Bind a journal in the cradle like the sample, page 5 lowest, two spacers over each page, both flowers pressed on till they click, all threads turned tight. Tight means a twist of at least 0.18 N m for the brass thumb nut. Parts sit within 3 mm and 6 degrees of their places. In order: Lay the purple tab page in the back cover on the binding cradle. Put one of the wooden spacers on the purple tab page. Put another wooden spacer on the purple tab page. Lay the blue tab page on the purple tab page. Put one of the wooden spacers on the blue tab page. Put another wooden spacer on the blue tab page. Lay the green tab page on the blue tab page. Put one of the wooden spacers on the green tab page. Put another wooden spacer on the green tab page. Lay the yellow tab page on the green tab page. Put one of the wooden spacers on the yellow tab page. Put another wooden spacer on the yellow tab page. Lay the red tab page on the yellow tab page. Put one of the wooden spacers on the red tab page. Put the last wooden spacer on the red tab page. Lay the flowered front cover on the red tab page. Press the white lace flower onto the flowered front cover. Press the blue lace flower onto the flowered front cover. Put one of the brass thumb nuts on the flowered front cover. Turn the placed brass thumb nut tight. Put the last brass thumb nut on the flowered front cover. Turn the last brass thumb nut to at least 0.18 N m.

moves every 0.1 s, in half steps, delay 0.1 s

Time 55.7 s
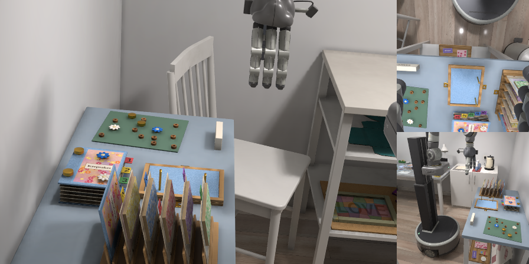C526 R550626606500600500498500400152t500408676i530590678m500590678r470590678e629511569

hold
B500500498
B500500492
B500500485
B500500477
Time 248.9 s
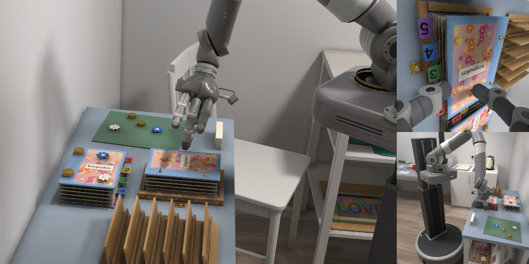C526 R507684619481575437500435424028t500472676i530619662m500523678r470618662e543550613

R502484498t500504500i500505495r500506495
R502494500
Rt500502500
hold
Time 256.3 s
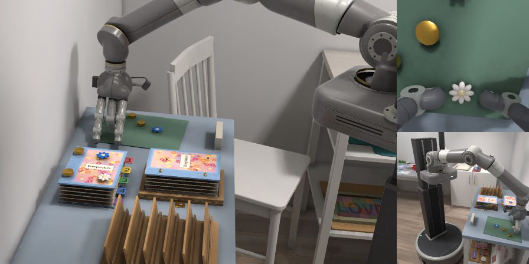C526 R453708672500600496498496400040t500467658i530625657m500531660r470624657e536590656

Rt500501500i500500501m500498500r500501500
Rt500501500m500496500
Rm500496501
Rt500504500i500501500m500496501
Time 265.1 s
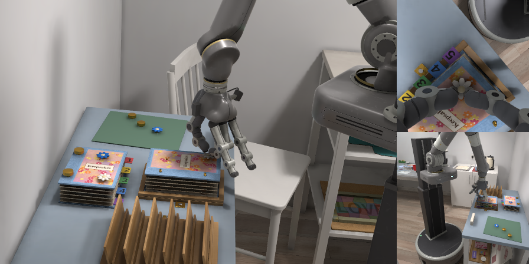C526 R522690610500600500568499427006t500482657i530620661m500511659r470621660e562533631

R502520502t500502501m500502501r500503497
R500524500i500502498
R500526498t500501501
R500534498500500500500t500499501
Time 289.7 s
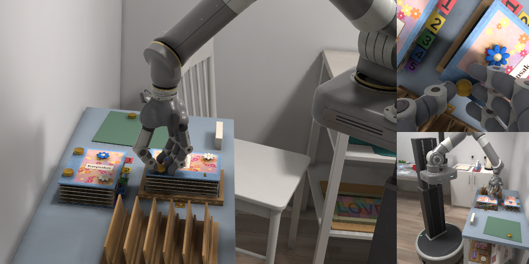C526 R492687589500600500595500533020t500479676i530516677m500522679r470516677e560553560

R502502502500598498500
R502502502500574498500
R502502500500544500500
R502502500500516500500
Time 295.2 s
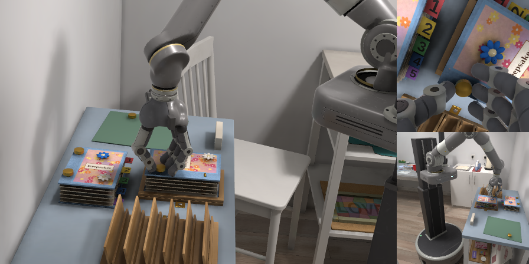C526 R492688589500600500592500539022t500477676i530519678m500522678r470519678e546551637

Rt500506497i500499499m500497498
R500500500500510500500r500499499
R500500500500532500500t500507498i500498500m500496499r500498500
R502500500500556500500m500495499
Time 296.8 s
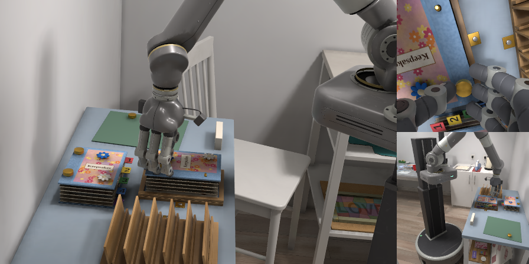C526 R492688589500600500444500417020t500479676i530517677m500522678r470516677e550541610

R498500498500612500500
R498500498500614500500
R498500498500614500500
R498500500500614500500
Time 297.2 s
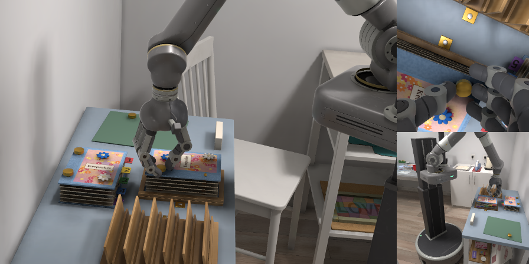C526 R493688589501600500400501490020t500479676i530517677m500522678r470516677e551541601

R498500500500612500500
R498500500500612500500
R498500500502614500500e510506445
R498500500502614500500
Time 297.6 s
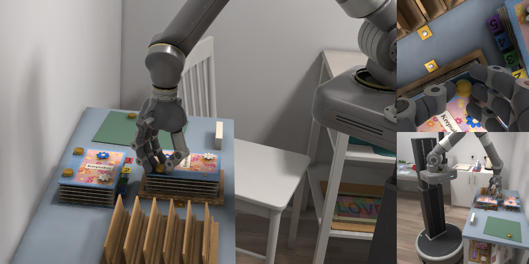C526 R492688589501600500429501571020t500479676i530517677m500522678r470516677e553541591

R500500500502612500500
R500500502500612500500
R500500502500612500500
R500500502502614500500
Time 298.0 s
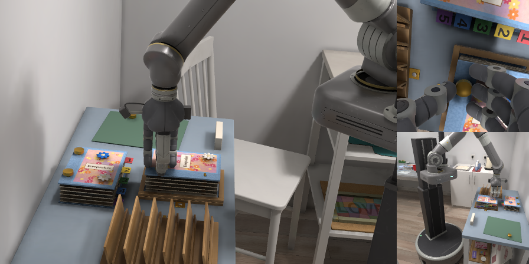C526 R492688589501600499509500600020t500479675i530517677m500522678r470516677e555543580

R502502502502614500500m500494498
R502502500500612500500
R502500500500612500500
R502500500502612500500
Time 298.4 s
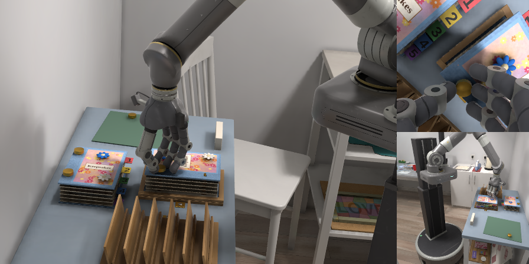C526 R492688589500600499583500556020t500479675i530517677m500522678r470516677e558548569

R502500500502614500500
R502500500500612500500
R500500500500590500500
R500500500500566500500
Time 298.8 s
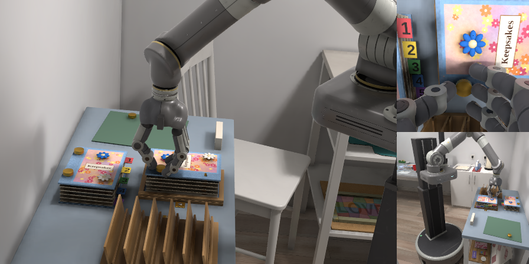C526 R492688589500600500599500486020t500479675i530517677m500522678r470516677e560552560

R500500500500536500500
hold
hold
Rt500504499m500494498
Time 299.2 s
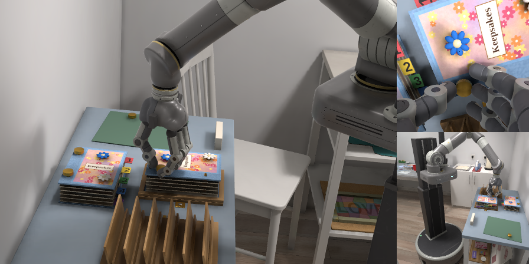C526 R492688589500600500593500464020t500479675i530517677m500522678r470516677e561556556

Rt500501500m500498500
Rt500499500i500501500m500501500r500501500
Rt500498500i500502500m500502500r500502500
Rt500497500i500504500m500503500r500504500
hold
Rm500501500
Rt500499500i500503501m500499500r500503501
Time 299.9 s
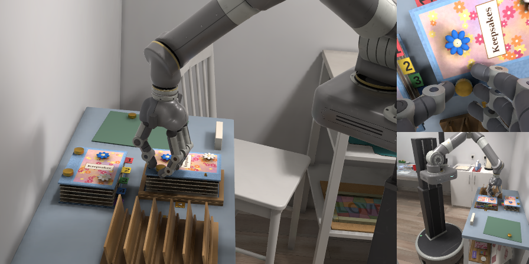C526 R492688589500600500593500464026t500476676i530520677m500525679r470520677e561555556

R500500500500498500500t500499500
R500496500500478500500t500499500r500503501
R500492500500454500500t500499500i500502500m500499499
R502492502500424500500
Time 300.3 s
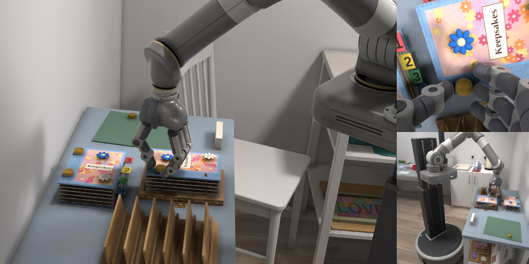C526 R492687589500600500598500481026t500475676i530522678m500524679r470523678e561553559

R502492500500398500500
R500492500500388500500
R500494500500388500500
R500496500500388500500
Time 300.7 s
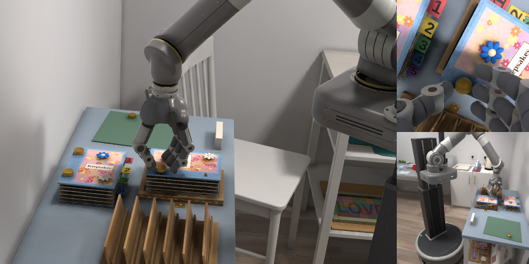C526 R492686589500600500580500560026t500475676i530524678m500524678r470523678e559546570

R500498500500388500500
R500498500500386500500
R500500500500386500500
R500500500500388498500
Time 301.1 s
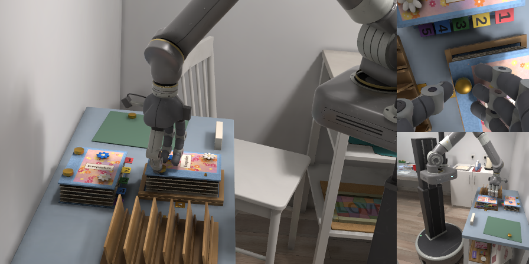C526 R492685589500600500504500600026t500475676i530524678m500524678r470523678e557542581

R502500500500388498500
R502498500498388500500
R500498502498388500500
R500500502500388500500
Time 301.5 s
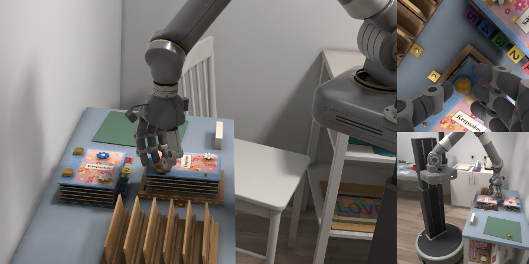C526 R492685589500600500426500567026t500475676i530524678m500524678r470523678e555540592

R500502500500388500500
R500500500498388500500
R500498500498386500500
R500500500500386500500
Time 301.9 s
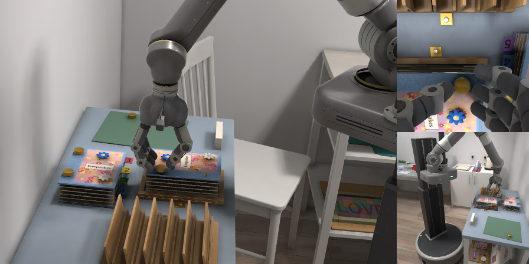C526 R492685589500600500401500486026t500475676i530524678m500524678r470523678e553539602

R502500500500388500500e493502533
R502500500500388500500
R500500500500388500500
R500500502500388500500
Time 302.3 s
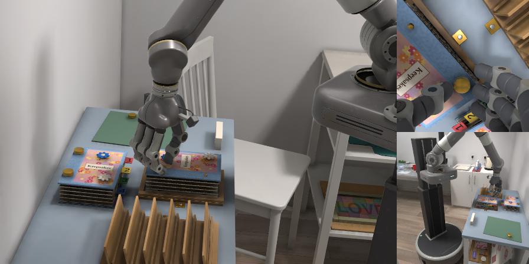C526 R492685589500600500448500415026t500475676i530524678m500524678r470523678e551540610

R500500502500388500500
R502500500500386500500
R500500500500386500500
R500500500500390500500
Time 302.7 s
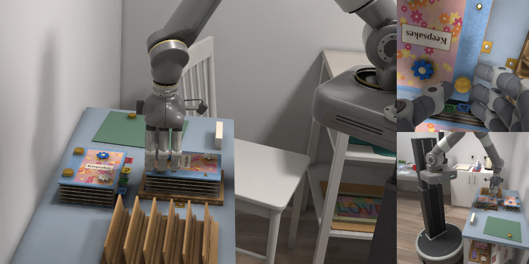C526 R492685589500600500533500406026t500475676i530524678m500524678r470523678e550542620

R500500500500392500500
R500502500500392500500
R500506500500392500500
R500508500500392500500
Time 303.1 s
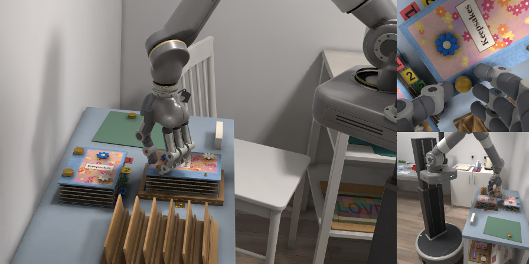C526 R492686589500600500592500462026t500475676i530524678m500524678r470523678e548545628

R502508500500392500500e488538565
R502506500500406500500e486552581
R499506504500430500500t500501500r500499500
R498506500500456500500t500505500i500495500m500496500r500495500
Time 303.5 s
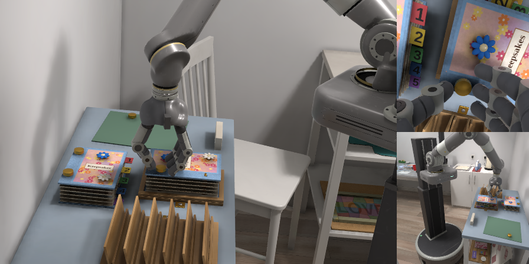C526 R492687589500600500597500526026t500475676i530524678m500524678r470523678e546552639

hold
Rm500501500
Rt500501500i500501500m500499500r500500499
Rt500503498i500501499m500498499r500500499
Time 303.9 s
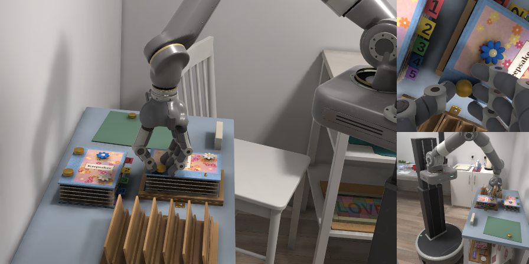C526 R492688589500600500592500539022t500478676i530519678m500524678r470519678e545554641

Rt500505498i500500499m500496499r500499499
R502500500500514500500t500505498
R502500500500538500500t500505498i500498500m500495499r500497500
R502500500500568500500e505478468
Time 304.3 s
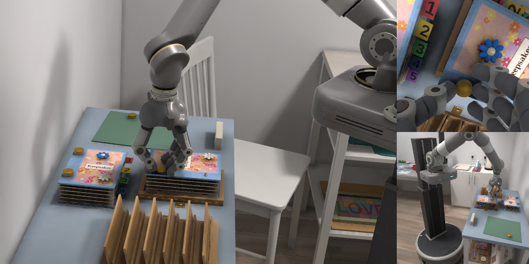C526 R492688589500600500597500525021t500479675i530519677m500523678r470518677e546553640

R502500500500592500500e510458428
R502500500500604500500i500499500e511460423
R500498500500608500500
R500500500500608500500t500506499
